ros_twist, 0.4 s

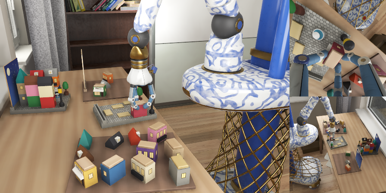R 394 -4 67, -1 -2 -100, -11 99 -2, 32, tips 0 -35 146, 15 10 145, -15 10 144. Base. Camera 617 835 447, -26 -89 -37, -96 28 -1

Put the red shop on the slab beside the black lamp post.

twist: {linear: {x: 0.000, y: 0.000, z: -0.006}, angular: {x: 0.00, y: 0.00, z: 0.00}}
gripper: {position: 0.032}
thumb: {thumb_x: 0.000, thumb_y: -0.027, thumb_z: 0.015}
index: {index_x: 0.017, index_y: 0.017, index_z: 0.014}
middle: {middle_x: -0.010, middle_y: 0.018, middle_z: 0.014}
cmd_vel: {linear: {x: 0.000, y: 0.000}, angular: {z: 0.000}}
